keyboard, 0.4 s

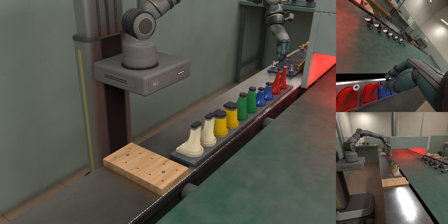R 404 372 1208, 0 100 0, 11 0 -99, 4, tips 13 30 104, 21 46 106, 5 48 105. Base. Camera 1277, 0 44 90, 100 0 0

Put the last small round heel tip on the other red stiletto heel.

> d28 f15 w32 x4
